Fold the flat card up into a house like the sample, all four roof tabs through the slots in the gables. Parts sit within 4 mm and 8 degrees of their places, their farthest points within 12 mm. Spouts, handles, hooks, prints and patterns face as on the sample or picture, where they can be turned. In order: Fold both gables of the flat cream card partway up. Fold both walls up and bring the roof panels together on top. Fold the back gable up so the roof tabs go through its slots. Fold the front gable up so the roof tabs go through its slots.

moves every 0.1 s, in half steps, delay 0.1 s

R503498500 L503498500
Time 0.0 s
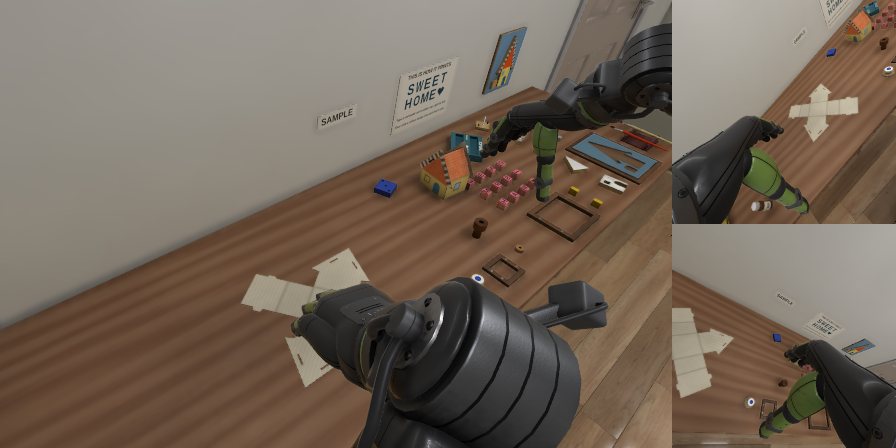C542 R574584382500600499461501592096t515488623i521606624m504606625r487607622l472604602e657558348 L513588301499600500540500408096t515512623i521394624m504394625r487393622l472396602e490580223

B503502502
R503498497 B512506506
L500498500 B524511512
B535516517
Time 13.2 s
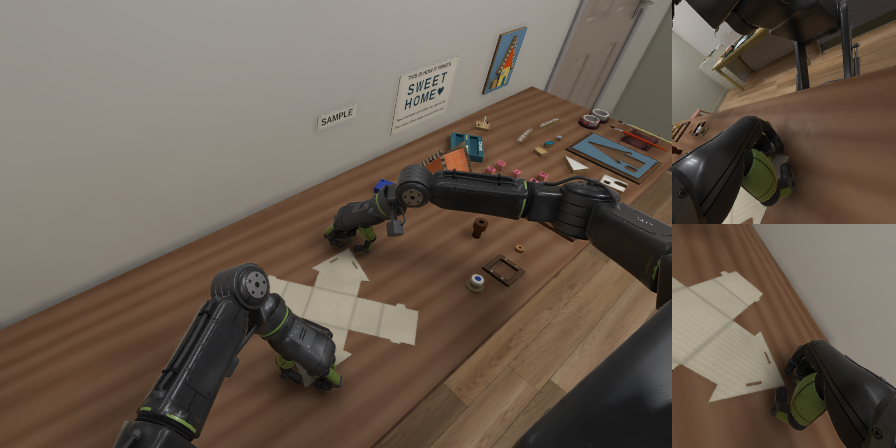C542 R520665415498600501403497524010t518529606i518565607m506543575r490540566l479539559e617609390 L500665338502600500403502525010t517471606i518435607m506457574r490460566l478461560e460619276

R499500487 L503500509
R500500490 L504500508
R500500493 L503500507t501501501
hold
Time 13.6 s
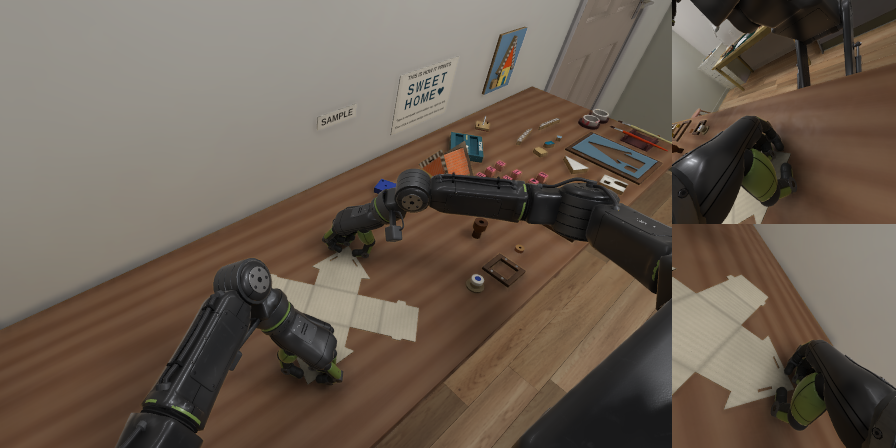C542 R519665413497600501403497525010t518529606i518565607m506543575r490540566l479539559e617610390 L500665340502600500403502525010t517471606i518435607m506457574r490460566l478461560e461619279

Lt500501501
Li500500501
hold
R499498497
R501498496 L502500501i499499501
R499498494
L502500501t499501500
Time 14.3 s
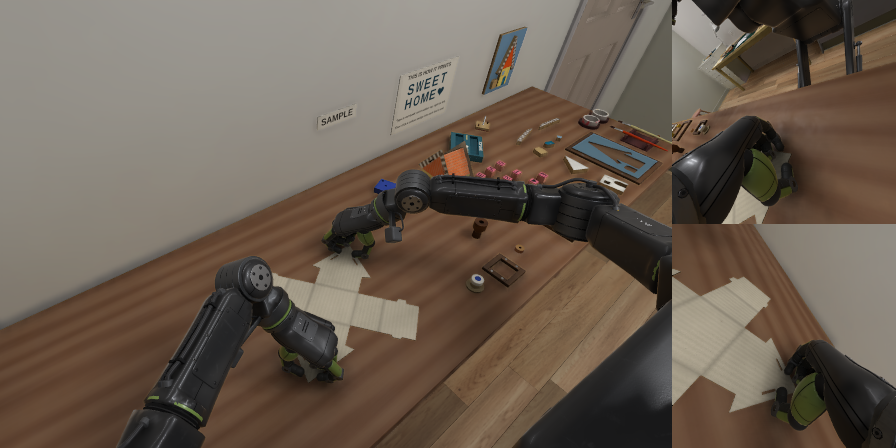C542 R519665412498600501403498524010t517529606i518565607m506543575r490540566l479539559e617610390 L501664341502600500403502525010t518471607i518435608m506457574r490460566l478461560e461619280

L502500501
R501498496 L502500501
Lt499501500
hold
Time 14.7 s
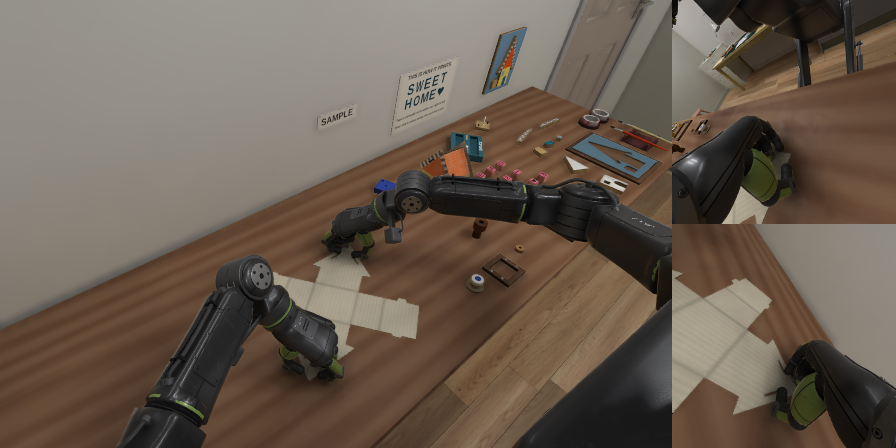C542 R519665411498600501403497524010t517529606i518565607m506543575r490540566l479539559e617610390 L501664341502600500403502525011t517472606i517435608m506457574r490460566l478461560e461619280

Lt499500500
Lt500499500
Li499499500
L500500500
R501500496 L502498501t501499500
Rt500499501 L503498502
R501500496
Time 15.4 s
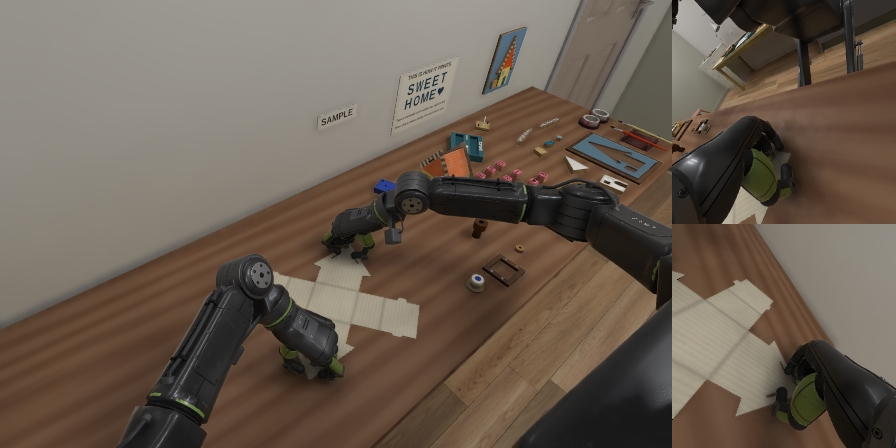C542 R519665411497600501403497525010t517529606i518565607m506543575r490540566l479539559e617610390 L501664342502600500403502525011t517471607i517434608m506457574r490460566l478461560e461619280

L502498501
R501500496 L501498503
Li500501500
hold
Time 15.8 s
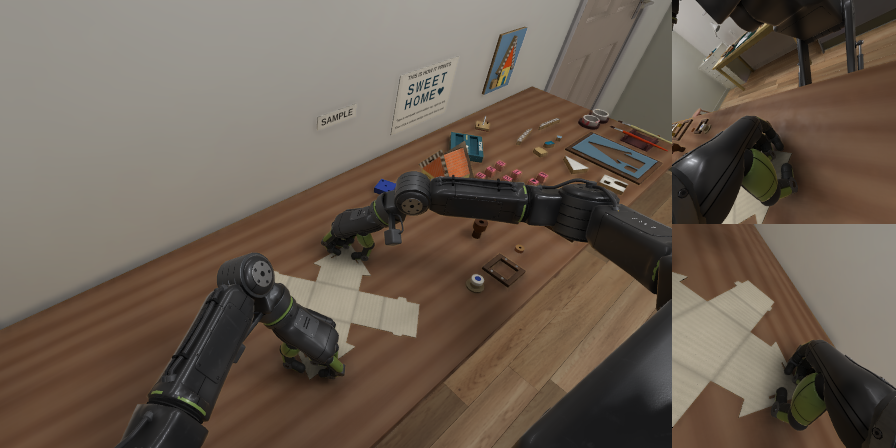C542 R518665410498600501403497524011t517529607i518565607m506543575r490540566l479539559e617610390 L501664342502600500403502525011t518471607i517434608m506457574r490460566l478461560e461619281

hold
R499500497
R499498494 L502500501
Rt501499500 L502500504t499499499
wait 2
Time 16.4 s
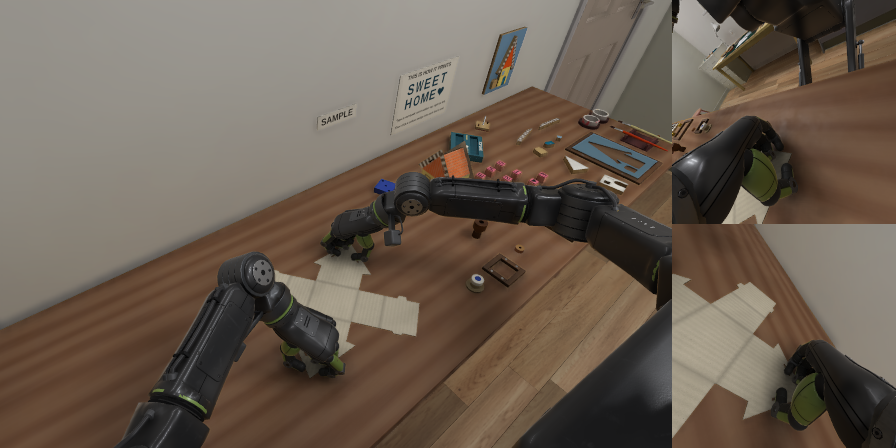C542 R518665410498600501403498524011t517528607i518565607m506543575r490540566l479539559e617610390 L501664343502600500403502525011t518471606i517435608m506457574r490460566l478461560e462619281

R499498497 Li500501500
R501498496
L500498500i500501500
Rt500501500 Lt500500501
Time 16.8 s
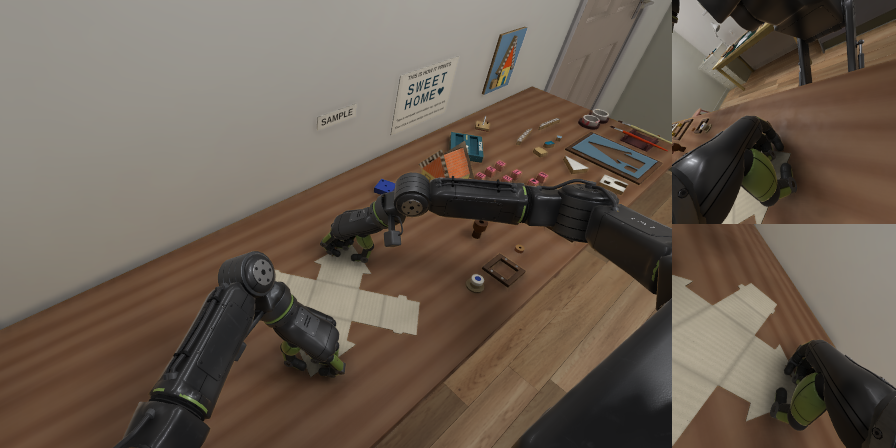C542 R518665409498600501403497524011t518528606i518565607m506543575r490540566l479539559e617610390 L501664343502600500403502525010t517471606i517435608m506457574r490460566l478461560e462619282

hold
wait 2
R499498497 L502500501
R499498494 L502500504
hold
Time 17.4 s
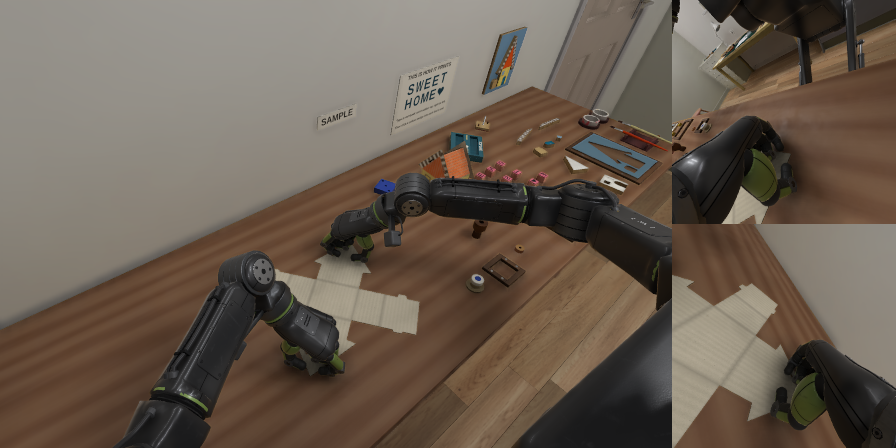C542 R518665409498600501403497525011t518529606i518565607m506543575r490540566l479539559e617610390 L501664344502600500403502525010t517471607i518435608m506457574r490460566l478461560e462619282

Lt500501500
R501498496 L502500501
hold
hold
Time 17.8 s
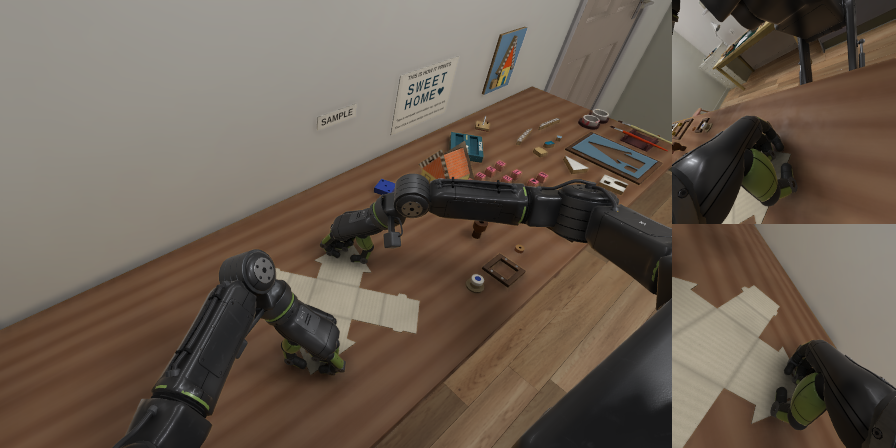C542 R518665408498600501403497524010t518529606i518565607m506543575r490540566l479539559e617610390 L501665344502600500403502525010t518471606i518436608m506457574r490460566l478461560e462619283

hold
R501494506499498497500
R503490514
R505490528
R510490543 Li500499500
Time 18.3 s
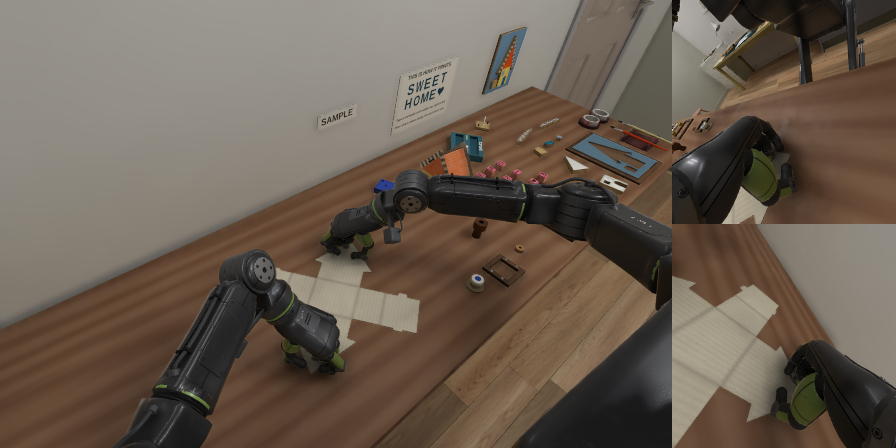C542 R518664411499600500403499524010t518529606i518565607m506543575r490540566l479539559e616609390 L501665344502600500403502525010t518471606i518436608m506457574r490460566l478461560e462619283

R512494549500500500500
R512498547
R509504533
R505506518
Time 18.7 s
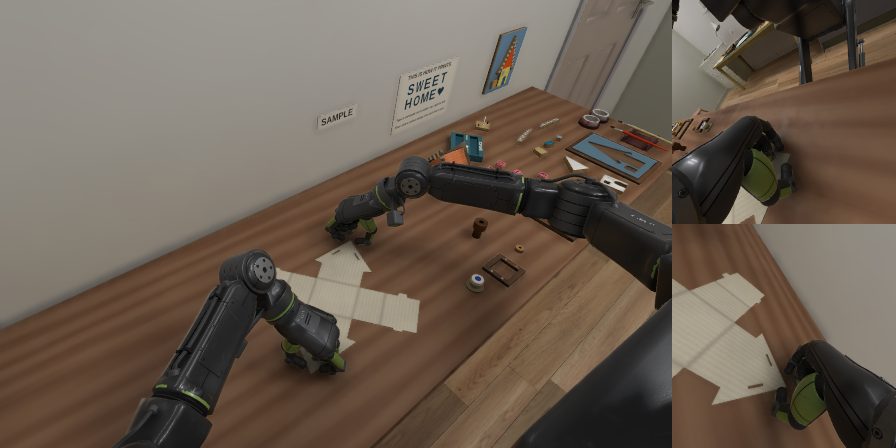C542 R521664421499600500403499524010t518529606i518565607m506543575r490540566l479539559e615608390 L501665344502600500403502525010t518471606i518435607m506457574r490460566l478461560e462619283

R503508507 Lt499501500i499500500
R502506501
R499502497
R499498494
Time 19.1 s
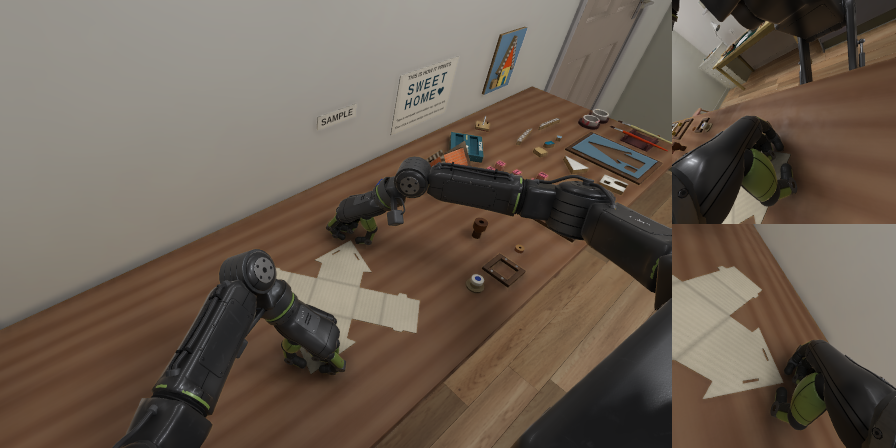C542 R521665423499600500403499524010t518529606i518565607m506543575r490540566l479539559e615609390 L501665344502600500403502525011t517472606i518435607m506457574r490460566l478461560e462619283

R498498492
R500500490 Lt500500501
R499500487
R498498484 L502500501i499500501
